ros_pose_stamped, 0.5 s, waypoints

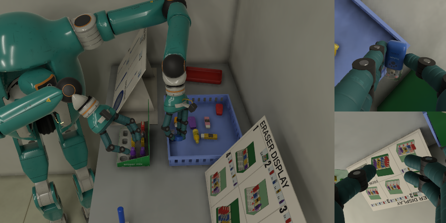R 476 224 181, 50 54 -67, -58 79 21, 35, tips 0 -26 145, 12 25 146, -12 25 146. L 448 399 128, 26 -3 -97, 26 -96 10, 22, tips 0 25 144, 12 -12 156, -12 -15 157. Base. Camera 1104 35 862, -68 34 -65, 43 90 2
right_pose: {position: {x: 0.4759, y: 0.2241, z: 0.1812}, orientation: {x: -0.245, y: 0.881, z: 0.213, w: 0.344}}
right_gripper: {position: 0.0345}
right_thumb: {thumb_x: 0.0000, thumb_y: -0.0264, thumb_z: 0.1454}
right_index: {index_x: 0.0115, index_y: 0.0252, index_z: 0.1464}
right_middle: {middle_x: -0.0115, middle_y: 0.0252, middle_z: 0.1463}
left_pose: {position: {x: 0.4484, y: 0.3991, z: 0.1276}, orientation: {x: 0.982, y: 0.137, z: 0.127, w: 0.034}}
left_gripper: {position: 0.0216}
left_thumb: {thumb_x: 0.0000, thumb_y: 0.0252, thumb_z: 0.1442}
left_index: {index_x: 0.0115, index_y: -0.0115, index_z: 0.1564}
left_middle: {middle_x: -0.0115, middle_y: -0.0155, middle_z: 0.1570}
base: {forward: 0.0000, left: 0.0000, turn_left: 0.000}

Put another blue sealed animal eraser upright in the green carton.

right_pose: {position: {x: 0.4957, y: 0.2289, z: 0.2006}, orientation: {x: -0.052, y: 0.930, z: 0.301, w: 0.203}}
right_gripper: {position: 0.0350}
right_thumb: {thumb_x: 0.0000, thumb_y: -0.0268, thumb_z: 0.1454}
right_index: {index_x: 0.0115, index_y: 0.0253, index_z: 0.1463}
right_middle: {middle_x: -0.0115, middle_y: 0.0253, middle_z: 0.1463}
left_pose: {position: {x: 0.4770, y: 0.3499, z: 0.1492}, orientation: {x: 0.838, y: 0.500, z: 0.121, w: 0.184}}
left_gripper: {position: 0.0065}
left_thumb: {thumb_x: 0.0000, thumb_y: 0.0217, thumb_z: 0.1427}
left_index: {index_x: 0.0115, index_y: -0.0065, index_z: 0.1554}
left_middle: {middle_x: -0.0115, middle_y: -0.0174, middle_z: 0.1571}
base: {forward: 0.0001, left: 0.0000, turn_left: 0.000}
